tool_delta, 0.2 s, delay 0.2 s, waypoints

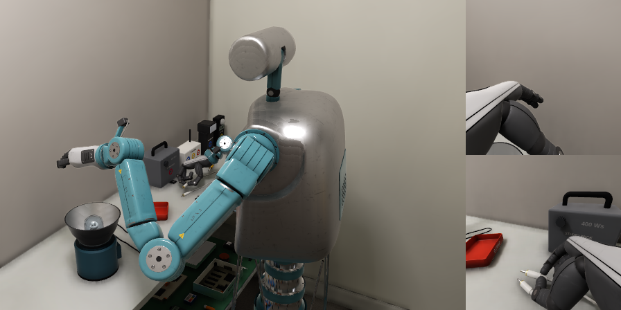R -149 853 1595, -23 75 -63, -94 0 34, 0, tips 17 36 106, 19 55 108, 7 45 63. L -389 564 1190, -22 55 81, 97 1 26, 96, tips 15 12 123, 21 -106 124, 4 -106 125. Base. Camera 878, 1 41 91, 100 -4 0

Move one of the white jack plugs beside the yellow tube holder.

R495434498483499520501t502513493i502488492m500500500 L500500499 B500500500
